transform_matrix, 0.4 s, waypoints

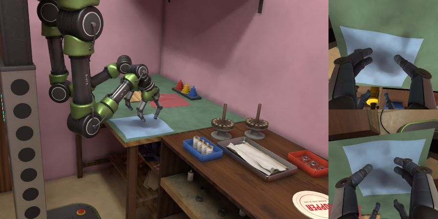R 438 -87 876, -1 0 -100, -100 2 1, 48, tips 0 -33 146, 12 32 147, -12 32 146. L 442 73 876, -1 0 -100, 100 1 -1, 48, tips 0 33 145, 12 -32 147, -12 -32 146. Base. Camera -223 -1342 1445, 48 81 -35, 87 -49 6
right matrix: -0.022 -1.000 -0.007 0.438 -1.000 0.022 -0.003 -0.087 0.003 0.007 -1.000 0.876; gripper: 0.048; thumb: 0.000 -0.033 0.146; index: 0.012 0.032 0.147; middle: -0.012 0.032 0.146
left matrix: -0.012 1.000 -0.005 0.442 1.000 0.012 0.000 0.073 0.001 -0.005 -1.000 0.876; gripper: 0.048; thumb: 0.000 0.033 0.145; index: 0.012 -0.032 0.147; middle: -0.012 -0.032 0.146
base: 0.000 0.000 0.000

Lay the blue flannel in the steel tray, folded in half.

right matrix: -0.021 -1.000 -0.008 0.436 -1.000 0.021 -0.002 -0.087 0.002 0.008 -1.000 0.815; gripper: 0.047
left matrix: -0.012 1.000 -0.012 0.441 1.000 0.012 -0.001 0.073 0.000 -0.012 -1.000 0.813; index: 0.012 -0.032 0.146
